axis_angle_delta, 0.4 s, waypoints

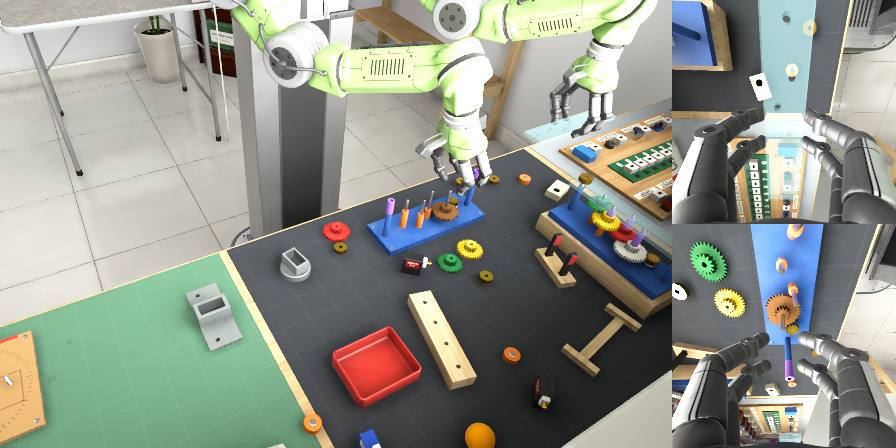R 433 88 108, 0 28 -96, -100 0 0, 31, tips 19 -23 147, 18 23 147, -18 23 146, -18 -24 146. L 427 396 148, 0 -1 -100, -100 1 0, 38, tips 19 27 146, 18 -27 146, -18 -27 145, -18 27 145. Base. Camera 952 -526 688, -61 39 -69, 50 87 6

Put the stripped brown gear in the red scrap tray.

right position: 0.1 0.0 -3.3; rotation: 0.54 -0.81 0.22 0.1; gripper: 3.1; thumb: 0.0 0.0 0.0; index: 0.0 0.1 0.0; middle: 0.0 0.0 0.0; ring: 0.0 0.0 0.0
left position: 0.0 0.0 0.0; rotation: 1.00 0.02 0.06 0.1; gripper: 2.3; thumb: 0.0 -2.1 -0.7; index: 0.0 3.4 -1.5; middle: 0.0 3.5 -1.6; ring: 0.0 -3.4 -1.4
base: 0.0 0.0 0.0
